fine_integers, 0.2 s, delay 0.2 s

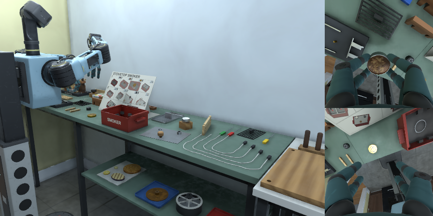R 446 108 276, -11 2 -99, -32 -95 2, 74, tips 19 -45 131, 19 45 131, -19 45 131, -19 -45 131. L 488 449 136, 0 0 -100, 50 -87 0, 34, tips 19 24 130, 19 -26 131, -19 -25 131, -19 24 131. Base. Camera -471 -1291 502, 72 64 -26, 67 -75 1
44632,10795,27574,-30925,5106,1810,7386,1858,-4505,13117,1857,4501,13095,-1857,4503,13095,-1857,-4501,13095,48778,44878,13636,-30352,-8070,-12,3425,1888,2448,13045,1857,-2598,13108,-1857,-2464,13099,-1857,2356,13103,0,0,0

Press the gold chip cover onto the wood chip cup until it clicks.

44119,14742,27901,-31115,4146,95,7440,1858,-4518,13117,1857,4545,13075,-1857,4545,13075,-1857,-4546,13075,48777,44867,13629,-30354,-8072,-5,1956,1803,846,12545,1857,-18,12209,-1857,-126,12253,-1857,-33,12203,1,1,1
